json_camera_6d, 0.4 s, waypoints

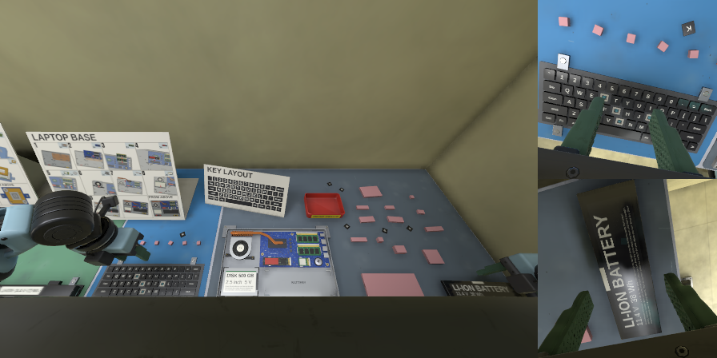R 571 281 454, 1 64 77, -2 77 -64, 75. L -350 199 470, -1 64 77, 100 0 1, 48. Base. Head 0 50. Camera 586, 0 -64 -77
{"right": {"position": [0.571, 0.281, 0.454], "rotation": [1.000, 0.013, -0.018, -0.021, 0.770, -0.638], "gripper": 0.075}, "left": {"position": [-0.350, 0.199, 0.470], "rotation": [-0.001, -0.767, 0.642, 1.000, 0.003, 0.005], "gripper": 0.048}, "base": [0.000, 0.000, 0.000], "head": [-0.001, 0.879]}

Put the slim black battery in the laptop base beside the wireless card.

{"right": {"position": [0.571, 0.281, 0.454], "rotation": [1.000, 0.012, -0.019, -0.021, 0.770, -0.638], "gripper": 0.075}, "left": {"position": [-0.353, 0.201, 0.473], "rotation": [-0.002, -0.767, 0.642, 1.000, 0.005, 0.009], "gripper": 0.048}, "base": [0.000, 0.000, 0.000], "head": [0.000, 0.878]}
